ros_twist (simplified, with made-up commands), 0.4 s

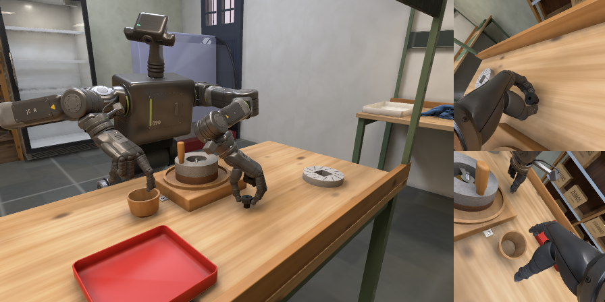R 429 -311 98, 0 0 -100, 89 45 0, 96, tips 15 -12 123, 24 105 124, 6 105 125, -10 40 66, -22 39 59. L 602 -60 29, 0 0 -100, -80 -61 0, 26, tips 16 -26 124, 24 -66 125, 6 -67 126, -10 -43 56, -22 -42 51. Base. Camera 1059 -586 394, -68 66 -31, 70 72 1

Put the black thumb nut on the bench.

right_twist: {linear: {x: 0.000, y: 0.000, z: 0.000}, angular: {x: 0.00, y: 0.00, z: 0.00}}
right_gripper: {position: 0.096}
right_thumb: {thumb_x: 0.000, thumb_y: 0.000, thumb_z: 0.000}
right_index: {index_x: 0.000, index_y: 0.000, index_z: 0.000}
right_middle: {middle_x: 0.000, middle_y: 0.000, middle_z: 0.000}
right_ring: {ring_x: 0.000, ring_y: 0.000, ring_z: 0.000}
right_little: {little_x: 0.000, little_y: 0.000, little_z: 0.000}
left_twist: {linear: {x: -0.001, y: 0.000, z: 0.029}, angular: {x: 0.00, y: 0.00, z: 0.00}}
left_gripper: {position: 0.039}
left_thumb: {thumb_x: 0.000, thumb_y: 0.017, thumb_z: 0.000}
left_index: {index_x: 0.000, index_y: -0.019, index_z: 0.000}
left_middle: {middle_x: 0.000, middle_y: -0.017, middle_z: 0.000}
left_ring: {ring_x: 0.000, ring_y: 0.000, ring_z: 0.007}
left_little: {little_x: 0.001, little_y: 0.003, little_z: 0.004}
cmd_vel: {linear: {x: 0.000, y: 0.000}, angular: {z: 0.000}}
